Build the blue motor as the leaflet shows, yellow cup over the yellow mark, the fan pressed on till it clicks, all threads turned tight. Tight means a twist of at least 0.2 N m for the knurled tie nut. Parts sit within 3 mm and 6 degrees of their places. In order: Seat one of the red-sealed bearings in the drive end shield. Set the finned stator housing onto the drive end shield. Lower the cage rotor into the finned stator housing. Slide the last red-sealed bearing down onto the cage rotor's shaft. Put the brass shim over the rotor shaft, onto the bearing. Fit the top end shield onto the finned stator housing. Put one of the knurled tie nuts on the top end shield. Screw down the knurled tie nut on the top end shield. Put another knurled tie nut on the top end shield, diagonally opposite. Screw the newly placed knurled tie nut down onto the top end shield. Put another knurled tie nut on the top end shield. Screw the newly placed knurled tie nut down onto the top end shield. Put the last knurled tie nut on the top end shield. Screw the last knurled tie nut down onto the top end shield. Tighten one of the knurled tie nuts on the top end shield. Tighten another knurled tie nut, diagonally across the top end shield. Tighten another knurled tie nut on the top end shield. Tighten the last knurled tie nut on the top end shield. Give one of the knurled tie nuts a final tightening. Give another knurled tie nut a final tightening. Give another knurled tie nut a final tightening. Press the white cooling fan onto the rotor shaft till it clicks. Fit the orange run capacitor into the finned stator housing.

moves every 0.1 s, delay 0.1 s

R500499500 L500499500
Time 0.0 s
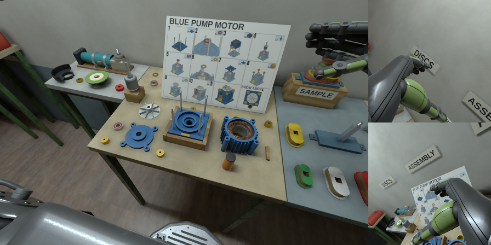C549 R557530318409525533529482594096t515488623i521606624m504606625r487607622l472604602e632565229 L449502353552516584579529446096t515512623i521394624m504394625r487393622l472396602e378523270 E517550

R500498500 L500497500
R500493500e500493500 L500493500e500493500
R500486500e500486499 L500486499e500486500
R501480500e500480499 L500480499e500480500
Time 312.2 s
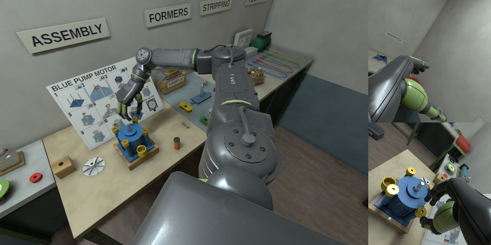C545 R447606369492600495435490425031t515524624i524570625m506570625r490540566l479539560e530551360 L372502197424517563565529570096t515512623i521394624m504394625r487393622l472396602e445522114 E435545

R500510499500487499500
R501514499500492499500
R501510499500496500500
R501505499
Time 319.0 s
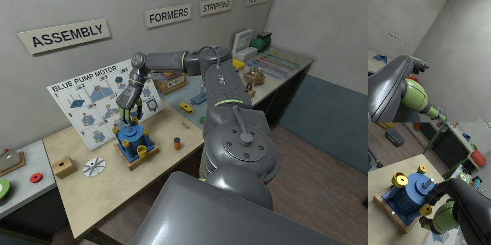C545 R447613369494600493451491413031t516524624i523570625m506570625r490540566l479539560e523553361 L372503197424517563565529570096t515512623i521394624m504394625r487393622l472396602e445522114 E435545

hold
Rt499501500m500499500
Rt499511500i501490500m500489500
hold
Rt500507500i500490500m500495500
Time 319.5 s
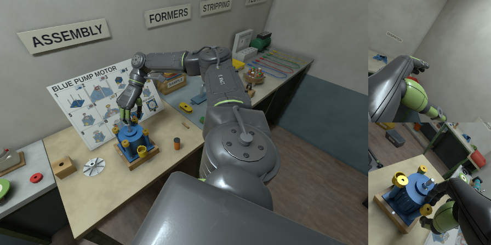C545 R447613369494600493451491413027t515526624i523569625m506568626r490540566l479539560e522553361 L372503197424517563565529570096t515512623i521394624m504394625r487393622l472396602e445522114 E435545

Rt501501499i499500500m500499499
Rt503524491i498490496m500488494r500500499l500500499
Rt506542478i497480491m499478488r500500497l500500497
Rm499479490
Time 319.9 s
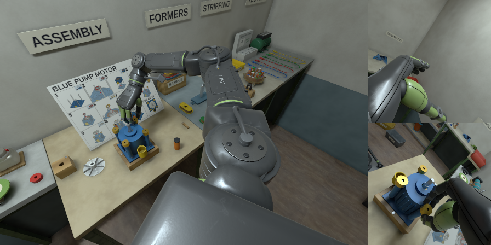C545 R447613369494600493451491413017t515530624i524563625m506562625r490540565l479539559e522553361 L372503197424517563565529570096t515512623i521394624m504394625r487393622l472396602e445522114 E435545

Rt506540480m499479489r500500497
Rt506541478i495479492m498478489r500500497l501501498
Rt507545473i494477490m499476487l501501498
Rt508548470i494474488m500476486r500500497l501501498
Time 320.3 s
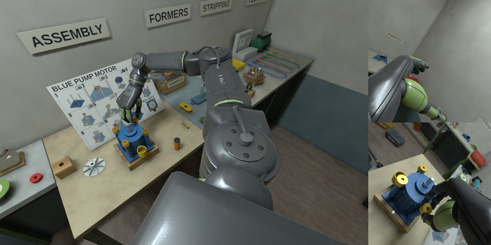C545 R447613369493600493451491413014t516532624i526563625m508560625r490540561l479540555e523553361 L372503197424517563565529570096t515512623i521394624m504394625r487393622l472396602e446522114 E435545

Rt507547471m497477486r500500497l500500498
Rt506544474i498474488m498479487l500500498
Rt507542476i499475489m499480488r500501497l500500498
R502498498500505500500t506541478i500476489m499481489l500501498
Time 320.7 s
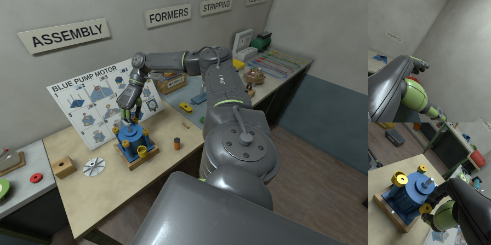C545 R447613369493600493451491413015t514532624i519564625m506560625r490540559l479540553e523553361 L373503197424517563565529570096t515512623i521394624m504394625r487393622l472396602e446523114 E435545

R502499498500512500500t506540479i501476490
R504499497500517499500r499501499
R505498497500518499500t505538480i495480492m495482490l500501499
R505498497499513500500t507535483i494483493m495482491r499501499
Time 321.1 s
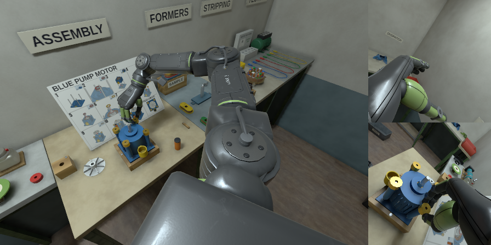C545 R447613369492600495436491424014t512533623i527562625m510561625r490542557l479541552e528553360 L373503197424517563565529570096t515512623i521394624m504394625r487393622l472396602e446523113 E435545

R504498497499506500500t509532486i495484494m495483492r500502499
Rt511530487
Rt513530487
Rt514530487i496484494
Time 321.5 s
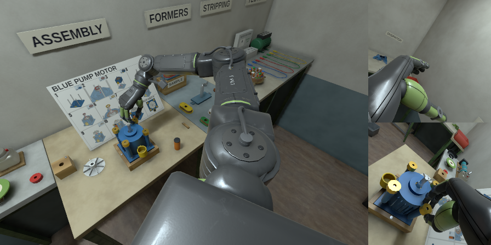C545 R447613369491599495429490430013t509533623i525562625m507561625r490543556l478542551e532553360 L373503197424517563565529570096t515512623i521394624m504394625r487393622l472396602e446523114 E435545

R502498498t524529487m498484492
Rt524530486
hold
Rt520531485i496482493m501492496
R503499495500501499500i495480492m501496498
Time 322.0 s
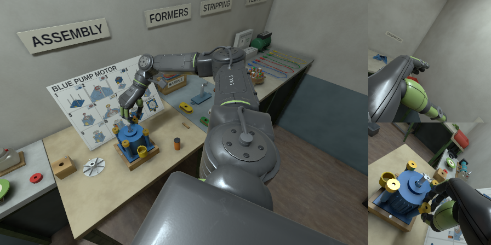C545 R447613369491599495430490430012t517532624i525564626m504554623r490543556l478542551e532553360 L373503197424517563565529570096t515512623i521394624m504394625r487393622l472396602e446523113 E435545

Rt516531485m501498499
hold
hold
hold
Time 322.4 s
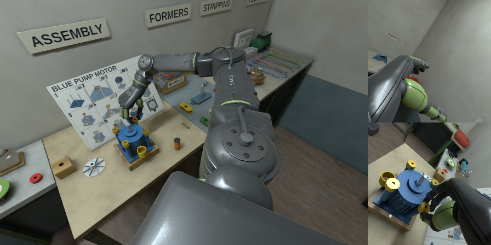C545 R447613369491600496429491430012t519533624i524565626m506554623r490543556l478542551e532553360 L373503197424517563565529570096t515512623i521394624m504394625r487393622l472396602e446523113 E435545

Rt511522491i497485495m500498499
Rt503507498i499495499m500499500
Rt500499500i500501500m500501500
Rt500497500i500503500m500504500
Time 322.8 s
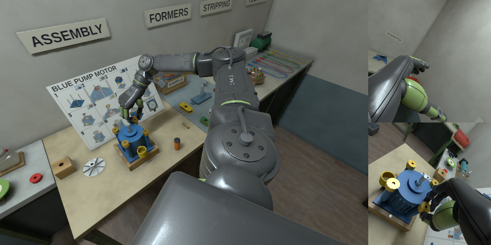C545 R447613369491600496429491430013t519532624i524566626m505554623r490543556l478542551e532553360 L373503197424517563565529570096t515512623i521394624m504394625r487393622l472396602e446523113 E435545

R503499496t501495500i500505500m500508501
Rt499491500i500508500m501515502r500499502l500499501
Rt498492500i500504499m501517502r500498506l501498505
Rt497496500i500500499m501512501r500498504l500498504
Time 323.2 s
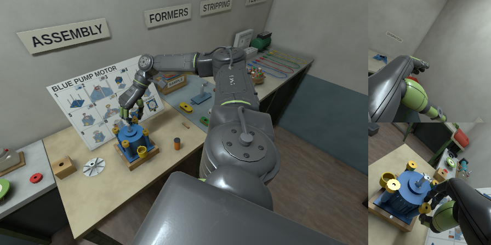C545 R447613369492600495429491430029t518525624i524573626m506565624r490543557l478541551e532553360 L373503197424517563565529570096t515512623i521394624m504394625r487393622l472396602e446523114 E435545

R500498500t498500500i500497500m501503501r500498506l501498506
R500495500r500499505
R501491500501500501500m500497500r500499505l501500504
R501488499r500500502l500500502
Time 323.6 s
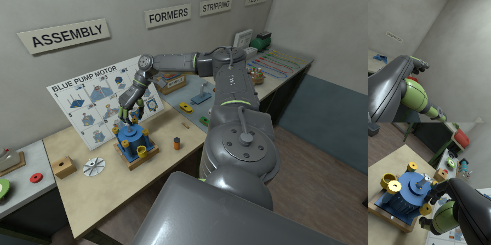C545 R447612369492600495429491430034t516523624i524571626m507572625r490540563l479539557e532553360 L372503197424517563565529570096t515512623i521394624m504394625r487393622l472396602e445522114 E435545

R501488499r500500501
R501492499
hold
R500498499500499500500
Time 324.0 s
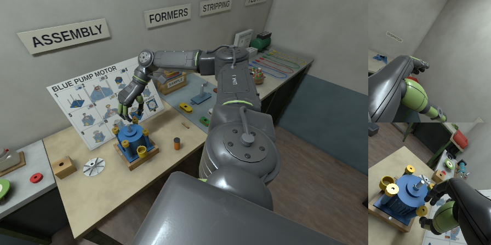C545 R447608369491600496429491430032t516523624i524570626m506571625r490540566l478539559e533552360 L372503197424517563565529570096t515512623i521394624m504394625r487393622l472396602e445522114 E435545

hold
R500499499
hold
hold
hold
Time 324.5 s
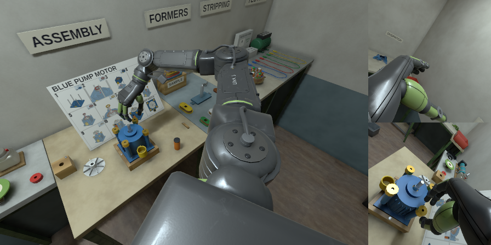C545 R447608369491600496430491429032t516523624i524570626m506571625r490540566l478539559e533552360 L372503197424517563565529570096t515512623i521394624m504394625r487393622l472396602e445522114 E435545

R500499499
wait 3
R500501499500497500500
R500504499500492500500
R500507498500487500500
R501509498500484499500
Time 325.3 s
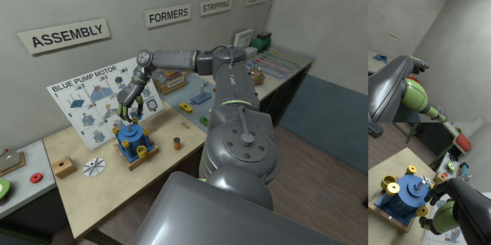C545 R447609369491600495434491426032t516523624i524570626m506571625r490540566l478539559e531552360 L372503197424517563565529570096t515512623i521394624m504394625r487393622l472396602e445522114 E435545

R501508499499486499500e481499502 Le500501500
R500505499499490500500
R500501499500495500500
hold
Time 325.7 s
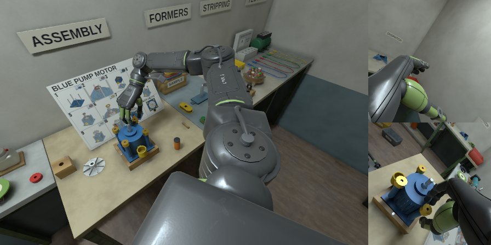C545 R447612369493600493450490414032t516523624i524570626m506571625r490540566l478539559e524552361 L372502197424517563565529570096t515512623i521394624m504394625r487393622l472396602e446522114 E435545

R501499499
hold
Rt499505500i500493499m500495500
Rt499511500i500488499m500489500
Rt500511500i500494500m500489500
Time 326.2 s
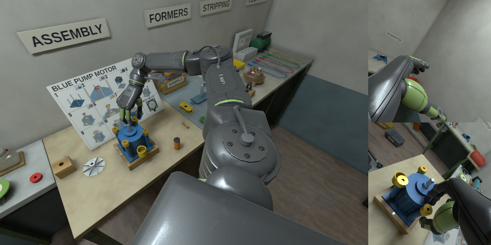C545 R447612368493600493451491413027t515525624i524567625m506568625r490540566l478539559e523552361 L372502197424517563565529570096t515512623i521394624m504394625r487393622l472396602e445522114 E435545

Rt500504500i500496500m500495500
Rt501509497i499495498m500496498
Rt504531487i497484494m499486493r500500498l501501498
Rt507548471i495475488m498476486r500500497
Rt509552465i495472486m498474484l501501497
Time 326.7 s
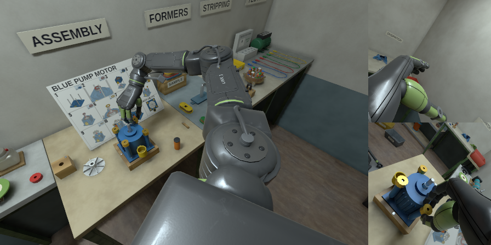C545 R447613369493600493451491413016t515531624i524562625m506562625r490540565l479539558e523552361 L372502197424517563565529570096t515512623i521394624m504394625r487393622l472396602e445522114 E435545

Rt509551466m498473484r500500497
Rm497472483r500500497l500500498
Rt508549468i493473487m498473484l500500498
Rt508546472i494475488m499475486r500500497l500500498
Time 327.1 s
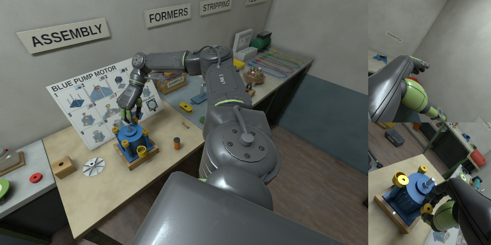C545 R447613369493600493451491413014t514532624i525561625m506562625r490540562l479540556e523552361 L372502197424517563565529570096t515512623i521394624m504394625r487393622l472396602e445522114 E435545

Rt507542477i495478490m499478488l500501498
Rt506538481i495480492m499480490r500501497l500501498
Rt506534484i494482493m500482491l500501498
R499499499500507500500t506532486i496483494m502483492r500501498l500501498
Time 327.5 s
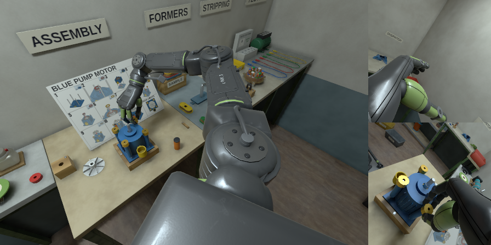C545 R447613369493600493451491413012t514533624i526561625m501559624r490541558l478541553e523552361 L372502197424517563565529570096t515512623i521394624m504394625r487393622l472396602e445522114 E435545

R500499498500515500500t505530487i495482493m504487494
R501499498500518500500t504529488m502487494r499501499
R502499498500518500500m500487494
R502499498500511500500t506529488i495483493m500487494r499501499
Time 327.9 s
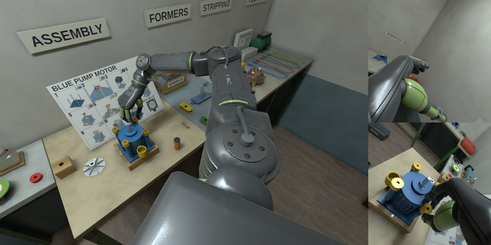C545 R447613369492600495432491427014t512532624i526561625m505561625r490542556l478542551e530552360 L372502197424517563565529570096t515512623i521394624m504394625r487393622l472396602e445522114 E435545

R501499499500504500500
R500499499500501500500t509528489i495485494r500501499
Rt510529488i495484493m501486493
Rt515529488
Rt523528487i496483493m500485493
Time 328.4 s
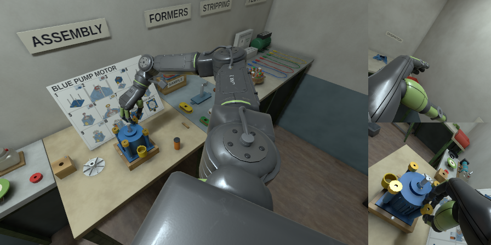C545 R447612369492600495429491430014t511532624i524561625m506561625r490543556l478542551e532552360 L372502197424517563565529570096t515512623i521394624m504394625r487393622l472396602e445522114 E435545

hold
Rt520529487i497480492m499486493
Rm500491495
Rt503516493i498485494m500494497
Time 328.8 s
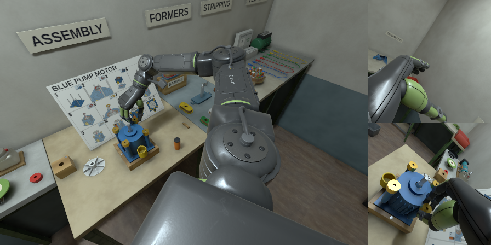C545 R447613368492600495430490430006t533538621i523561625m505557624r490543556l478542551e532552360 L372502197424517563565529570096t515512623i521394624m504394625r487393622l472396602e446522114 E435545

Rt501506497i498485494m500496498
Rt496504498i498487494
Rt493505498i497487494
Rm500497499
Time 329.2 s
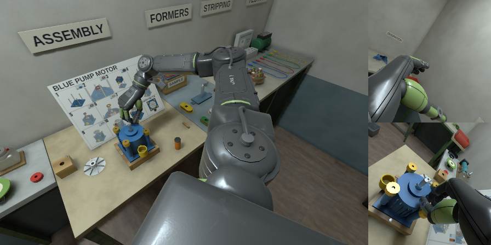C545 R447613368492600495429490430000t536557613i524556624m505554623r490543556l478542551e532552360 L373503197424517563565529570096t515512623i521394624m504394625r487393622l472396602e446523114 E435545

hold
Rt496503499i498486494m500497499
hold
Rt498502499i499489495m500498498
R505496503t499501500i499496499m500499500
